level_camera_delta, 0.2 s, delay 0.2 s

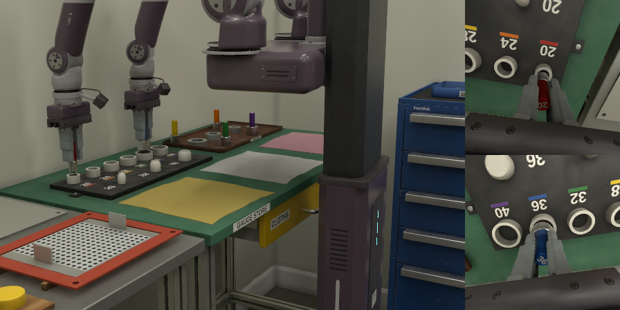R -243 343 1668, 0 100 0, -51 0 -86, 18. L -378 344 1437, 1 100 0, -51 1 -86, 17. Base. Camera 1262, 0 23 97, 100 1 0

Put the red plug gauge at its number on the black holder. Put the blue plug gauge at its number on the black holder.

R500502499499500500482 L500503499500500500483 B500500500
